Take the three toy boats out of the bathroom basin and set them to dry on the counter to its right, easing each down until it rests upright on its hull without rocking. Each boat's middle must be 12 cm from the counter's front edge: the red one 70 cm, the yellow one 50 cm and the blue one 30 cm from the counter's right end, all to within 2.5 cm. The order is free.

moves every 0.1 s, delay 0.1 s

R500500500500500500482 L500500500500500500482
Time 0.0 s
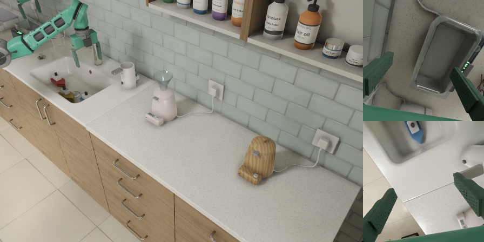C541 R388696583500600501578499563104e305665550 L254709757506600501443504418104e211663672

R495502502 L497500493
R488505505501499501500e492506499 L492500483499501499500
R477510509503498503500e486512498 L485500468498501499500
R468515513504497504500e481516496 L478501455497502498500
R461518517504497505500e477518495 L476500447497502498500
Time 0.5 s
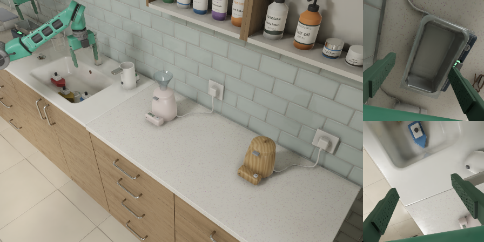C541 R383699586498600504577499564091e303667549 L250709750507600500442504418092e208667668

R457519518504496505500e474517494 L474501444496502498500
R456520519505496505500e474516493 L475501443496502498500
R456520519505496505500e473513492 L476501442496502497500
R456520518505497506500e474512491 L480504440496503497500
R456519519505496506500 L486506439495503498500
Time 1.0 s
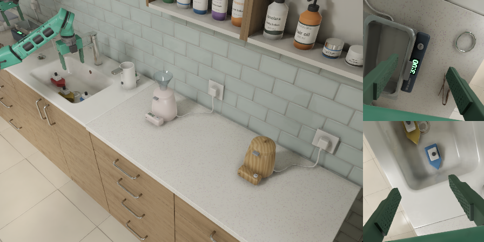C541 R362708594490599511573500568086e291675546 L239710723512599495440504420086e197677646

R456519519505496505500 L495510439495503498500
R456520519505496505500 L503513439495502498500
R456520518505497505500 L511517440496502497500
R457519518505496506500e480511489 L519520443496503497500e485510464
R458517518505496505500e483512489 L525522447496503497500e491503479
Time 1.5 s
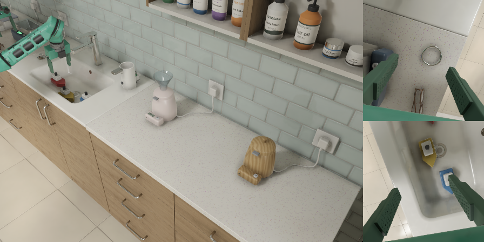C541 R341717603482597518569500573086e279680541 L239715694516598489437502423086e188682623

R462517517504497505500 L528522452496502498500
R470513513503498504500 L526518461497501498500
R478509510503498503500 L520514471498501498500
R487505505 L512508483498501498500
R494503503
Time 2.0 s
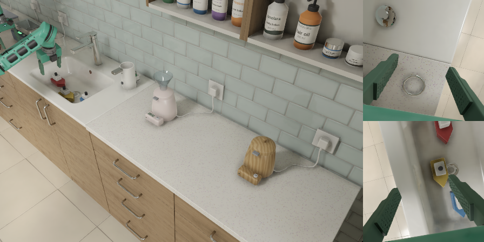C541 R326724610475594522565500576086e272685536 L250724675518597484434500425086e183687613

L502501498
L501500500
hold
B500499500
B502491500
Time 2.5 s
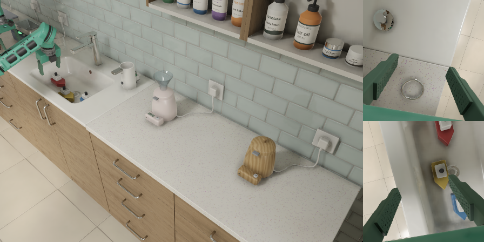C541 R325724610474594522565500576086e271685536 L251724674519597483434500425086e183687613

B506478500
B510463500
B512451500
B514443501
B515441501
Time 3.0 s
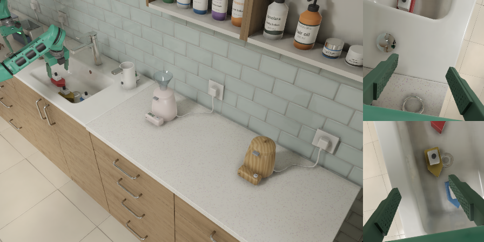C541 R340724602475594522565500576086e284685529 L266724667519597483434500425086e195687606

B514443501
B512450500
B509461500
B506475500
B503489500
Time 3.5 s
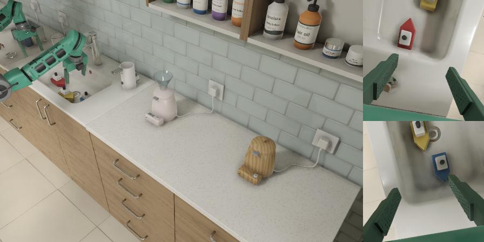C541 R365724590475594522565500576086e309685517 L290724654519597483434500425086e221687593

hold
hold
hold
hold
hold
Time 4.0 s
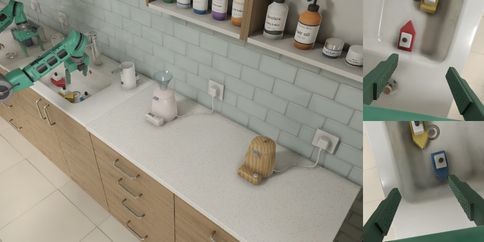C541 R365724590474594522565500576086e312685515 L291724654519597483434500425086e223687592

hold
R498507507500500500476 L507507502501500501500
R497515515 L515516505502500502500
R495526525501500501500 L524528508503499504500
R495533531 L529535511504499505500
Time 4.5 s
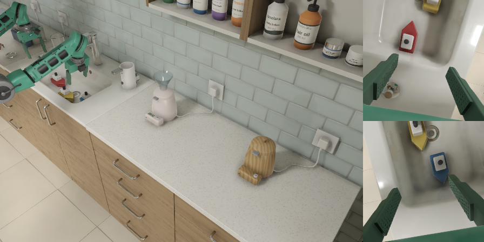C541 R365728593474594522565500576086e313686516 L295728655517597485434500425086e224688594

R496541533501500501500 L531541512504499504500
R498544532 L530544513504500503500
R500545527 L527545513
R501542522 L523542512
R502534515 L517534509
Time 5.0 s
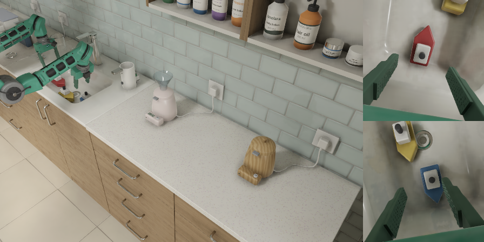C541 R363747608473594522565501576062e318692522 L308748661511599490435499424086e232694602

R502524510 L511524507
R501513505 L505513504
hold
hold
hold
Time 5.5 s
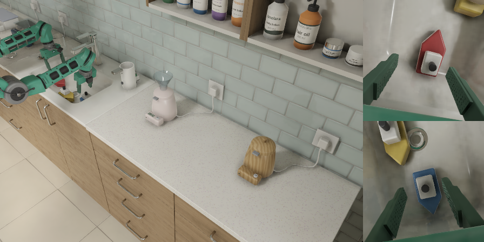C541 R364756611473594523565500576062e320694524 L312756663512599490435500424086e236696605

hold
R501510500 L500508500
R501520500 L500517500
R500528499 L500524499
R500527500 L500524499500501500500
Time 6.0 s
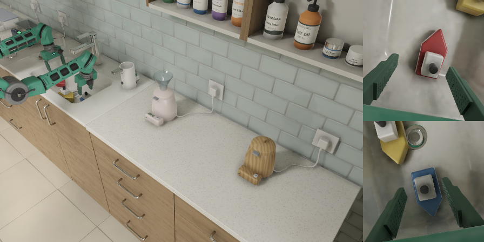C541 R364761611473594523565500576062e320695524 L312760663512599490435500424086e236697605

R500525500 L500523499
R501520500 L500519500
R500512500501501500500 L500511500
hold
hold
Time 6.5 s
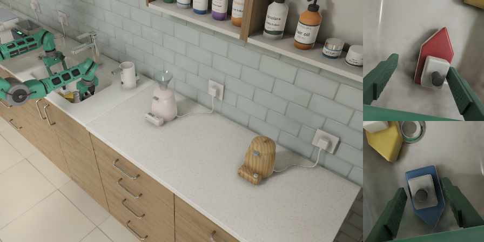C541 R364770611473593524565500576062e321697525 L312769663512599490434500425086e236698605

R500500500500500500469 L500500500500500500460
L500500501500500500460
L500500500500500500460
L500500500
L500500500
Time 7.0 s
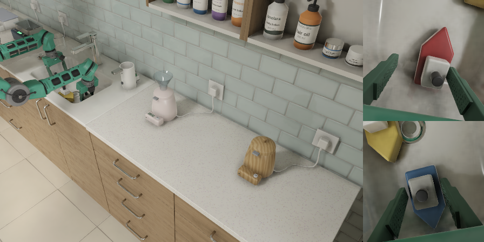C541 R364770611473593524566500575054e321697525 L312769663512599490434500425086e236698605

L500500500500500500460
L500500500500500500460
L500500500500500500464
hold
R501500500500500500494
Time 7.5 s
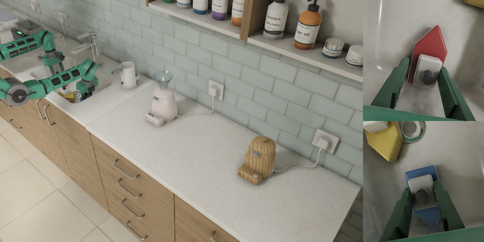C541 R364770611473593524566500575035e321697525 L312769663512599490434500425045e236698605

hold
R500500500
hold
L500500500500500500494
hold
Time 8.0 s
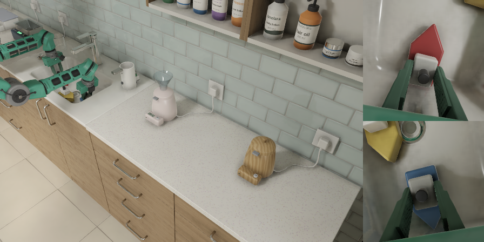C541 R364770611473593524566500575035e321697525 L312769663512599490434500425035e236698605

hold
hold
hold
hold
R499488499 L500491499
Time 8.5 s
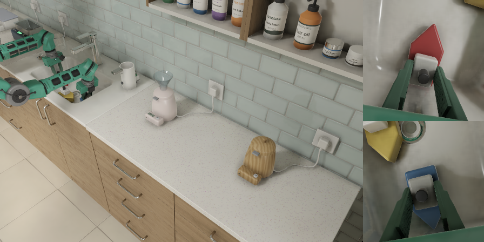C541 R364770611473593524566500575035e321697525 L312769663512599490434500425035e236698605

R498475498 L499480498
R496459497e494496494 L499466496
R493450494 L497459494
R491445490 L495453491
R489444484 L492452488
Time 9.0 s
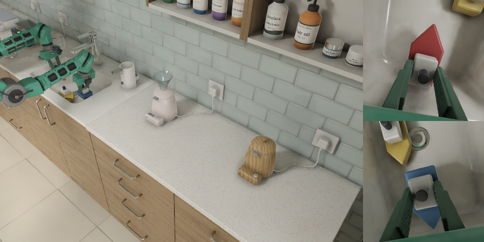C541 R362754609474593524566499575035e318696522 L311756661512599490434501425035e235697603

R489446478 L489453485
R491449473500501501500 L487453483
R500459470499505501500 L486454481
R511469467499511501500 L487455479
R523482468499516500500 L493458474
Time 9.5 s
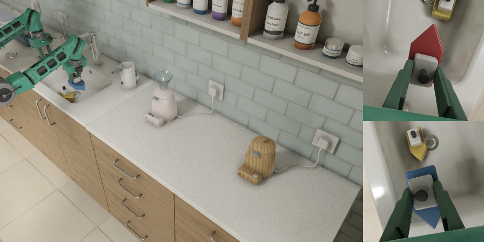C541 R359731598474593525569499573035e312689515 L306733654512599490434501424035e230692599

R530491469500519500500 L501462469
R535497469500520500500 L514472464499500500500
R537499468499520500500e495501501 L525483462
R539500468499520500500e498502503 L533493461498500499500e508499503
R539500469499520500500e500503504 L536497462
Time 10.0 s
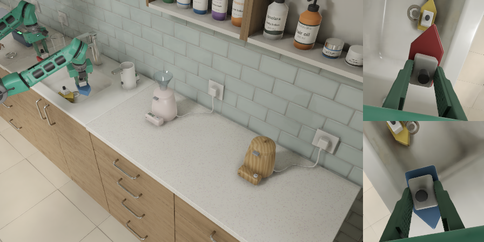C541 R375727583483593532588500548035e307686513 L311719638512599490435500424035e227688596

R538500469500521499500e501502504 L537499463e508501503
R538500468500521499500 L537501462499500499500
R539499467499520499500 L537500462499500498500
R539500467499520500500 L538500463
R538500468499520500500 L538500463499500498500
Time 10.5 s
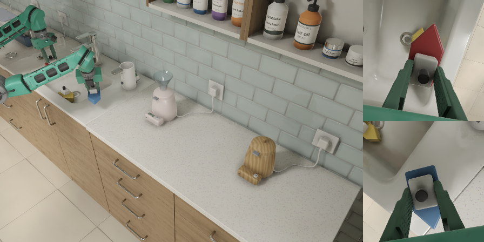C541 R393727567494593535599500516035e309687515 L328719620514598488435500424035e234688598

R538500467500521500500 L538499463
R539500467500521499500 L537500463498500499500
R539500466500520499500 L537500463
R538500467499520499500 L537500463499500498500
R537500467499520500500 L536500463499501498500
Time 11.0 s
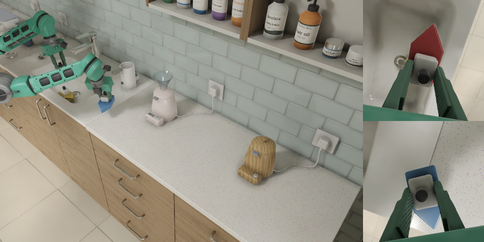C541 R411727552506593535598500482035e315687517 L346719602515598487435499424035e247689598

R536500468499520500500 L534500466
R534500470500518499500 L531500470499500499500
R527499477500514499500 L524499477
R518500484500510499500 L516500484499500499500
R509500492 L508500492
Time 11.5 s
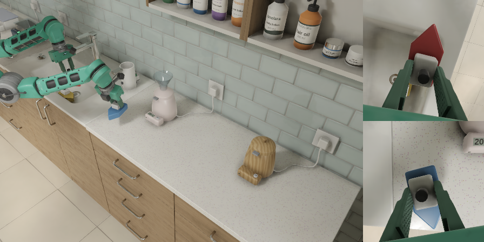C541 R427727538516594532589500455035e324686517 L360719588516598486434500425035e260686595

hold
hold
hold
R500500500
hold
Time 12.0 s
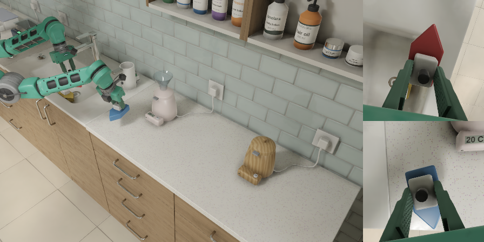C541 R428727537517593531588500452035e325686517 L362719586517597485434500425035e261686594

B500496500
B500489500
B500480500
B500472500
B500464500
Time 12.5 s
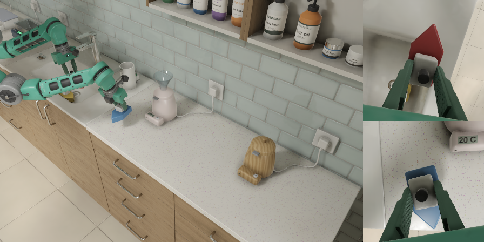C541 R433727533517594531588500452035e328686514 L366719583517597485434500425035e264686592

B500457500
B500450500
B500444500
B500440500
B500436499
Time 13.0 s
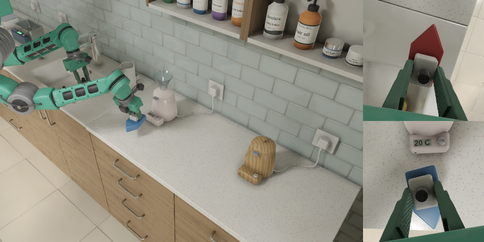C541 R452727517517594531588499452035e346686499 L385719566517597485434500425035e282686576

B500431499
B500429500
B500428500
B500427500
B500427500
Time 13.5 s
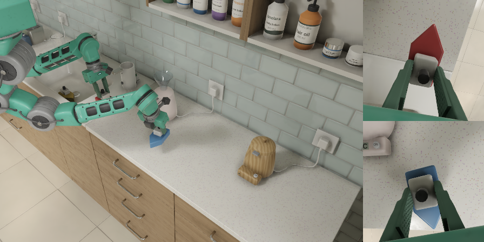C541 R480727492517594531588500452035e373686475 L413719542517597485434500425035e310686553

B500428500
B499431500
B499435500
B500438500
B500444499
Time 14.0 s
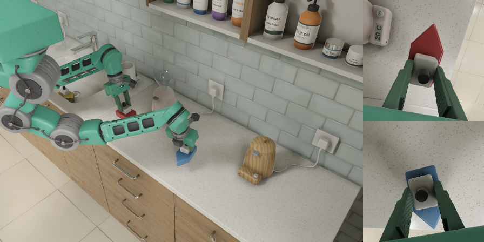C541 R507727468517594531588500452035e401686451 L441719518517597485434500425035e337686528

B500449500
B500456500
B500463500
B500471500
L499500501 B500479500
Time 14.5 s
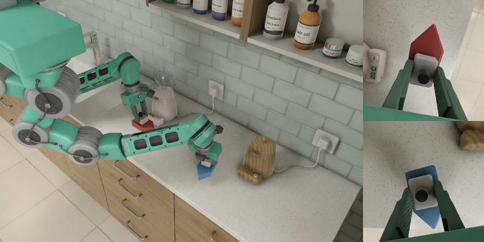C541 R526727452517593531588500452035e421686434 L459719502517597485434500425035e357686512

B500487500
hold
hold
hold
hold
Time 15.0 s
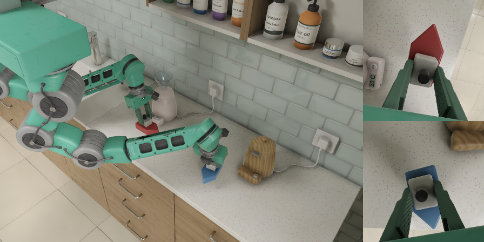C541 R529727449517594531588500452035e425686430 L462719499516597485434500425035e362686507

hold
R509500492500502500500 L506502495
R519500484500504500500 L513504489501500501500
R532499473500506500500 L523507480502500502500
R541498466500508499500 L529510475503499503500
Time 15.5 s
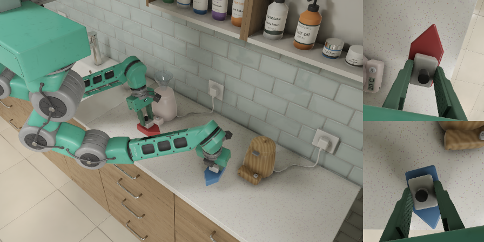C541 R533727446518594531586500449035e428686429 L465720497516598486434500425035e363686507

R545499461500509499500 L530517474503499503500
R546500460500510499500 L527523477502500502500
R545505461500509500500 L518530485501500501500
R541511465500509499500 L509531493
R528522476 L502526498
